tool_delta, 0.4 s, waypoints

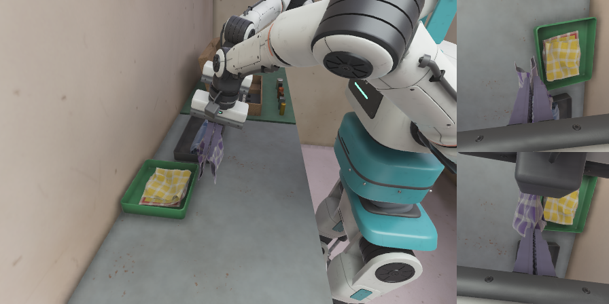R -24 379 671, -22 98 -3, -97 -21 11, 2. L -37 412 577, -19 97 16, -97 -21 11, 4. Base. Camera 624, 2 58 81, 100 -4 0

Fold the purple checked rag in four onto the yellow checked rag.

R503576517483500500502 L507580517483501501496 B500500500
